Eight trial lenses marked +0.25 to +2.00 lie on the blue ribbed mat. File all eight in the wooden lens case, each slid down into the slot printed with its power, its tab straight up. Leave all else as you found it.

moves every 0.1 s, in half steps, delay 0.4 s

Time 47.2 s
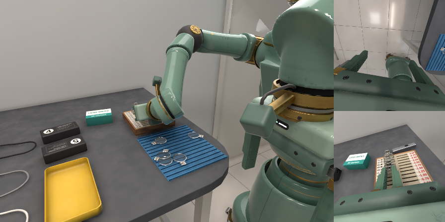C525 R481578417458543580589501546021e522518434 L542558308500600500467500594110e608512279

R507488489494488496496
R516478475487472493500
R525476462481448485500
R532480453474428476500e472506599
R534486451474420470500e469542613
R532490453477418468500e474572608
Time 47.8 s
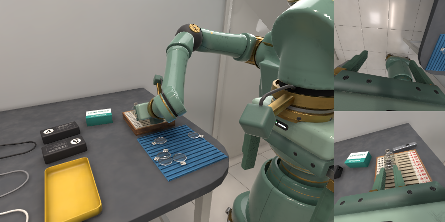C525 R482577416454546576586501552018e522517436 L542558307500600500467500594110e608512279

R531494457485418465500e485586591
R529496460491418463500e494588577
R527500460495418462500
R527502460501418462500
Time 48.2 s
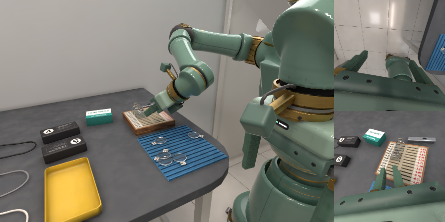C525 R489573406436567536549500587018e517518454 L542558308500600500467500594110e608512279

R527504458507418461500
R527504458513416463500
R527506456519416464500
R527508456524418468500e499512440
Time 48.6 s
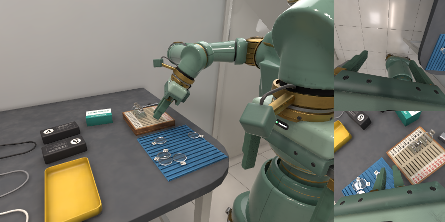C525 R495573397448585496491500600018e515535470 L542558308500600500467500594110e608512279

R526508454528418472500
R526508452530418476500
R526508450535418483500
R526512448537418489500
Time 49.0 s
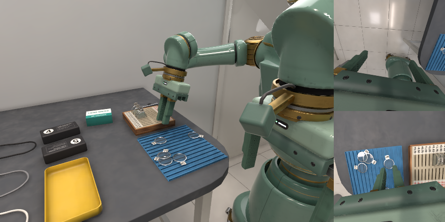C525 R501574388480597485436499577018e515541468 L542558308500600500467500594110e608512279

R528514444538418495500e535468381
R529518442536422499500e545466384
R530520443530436504500e550482396
R526522450521456506500e548504420
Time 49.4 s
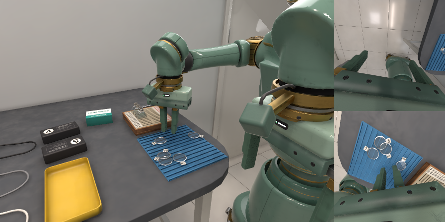C525 R506576377501600504403500526018e516539448 L542558308500600500467500594110e608512279

R517522465510476505500
R511520481
R504512494
R502506498
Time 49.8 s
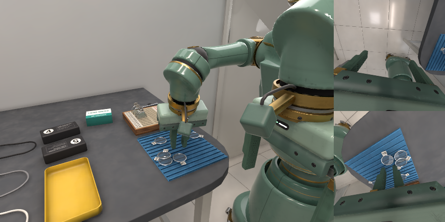C525 R512580365494596527403501475018e526534424 L542558307500600500467500594110e608512279

hold
hold
R500498502500500500500
hold
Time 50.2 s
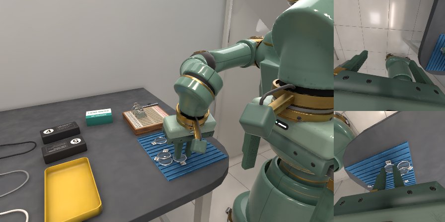C525 R514583362490595530405500469018e531536417 L542558308500600500467500594110e608512279

R500500500500500500504
R500510500
R500520500500498502500
R500520500
R500514500
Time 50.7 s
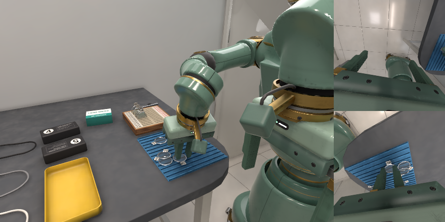C525 R514583362490595529405500469018e531536417 L542558307500600500467500594110e608512279

R500508500
hold
hold
hold
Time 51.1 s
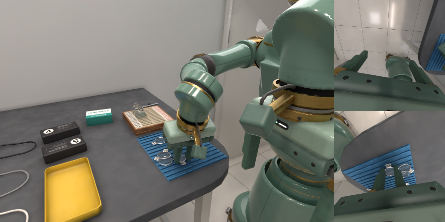C525 R513587361490595530405500468022e531539417 L542558307500600500467500594110e608512279

R502502502500500500489
hold
hold
hold
hold
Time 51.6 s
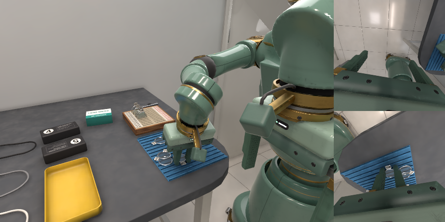C525 R513588361489595530405499468022e531540417 L542558308500600500467500594110e608512279

R500502500500500500497
hold
hold
hold
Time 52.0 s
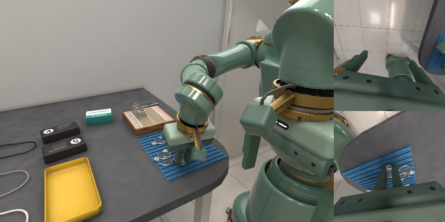C525 R513588361490595530405500468013e531540417 L542558307500600500467500594110e608512279

R499482508498506498500
R493462519492516499500
R485450535478540498500
R480452550464566497500
R478460554458580499500
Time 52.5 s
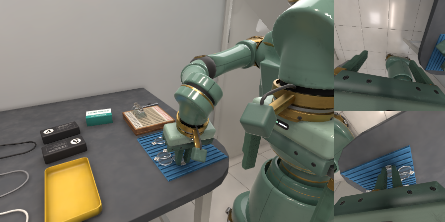C525 R513588361490595530405500468013e531540417 L542558308500600500467500594110e608512279

R480472550456584503500
R480478548457586511500
R480482546457586517500
R479484544462584525500
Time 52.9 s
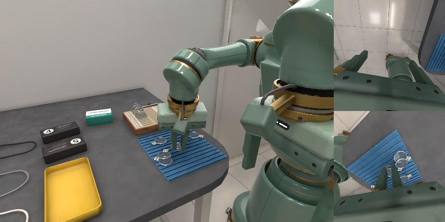C525 R511579368497599517400498495013e522535430 L542558307500600500467500594110e608512279

R479486542468582529500
R479488540475582534500
R477490540479584538500
R477492540485584541500
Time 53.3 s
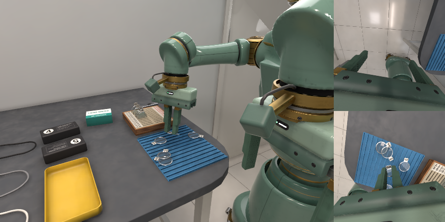C525 R506575378490599487416499555013e515537456 L542558308500600500467500594110e608512279

R475492540491584543500
R473494540499584542500
R471496542505584542500
R470496547513584543500
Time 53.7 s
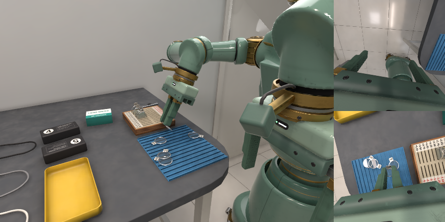C525 R501572386457589483463499593013e515533467 L542558308500600500467500594110e608512279

R468494549521586542500
R466496553527586538500
R466496557531584534500
R468500555528568524500
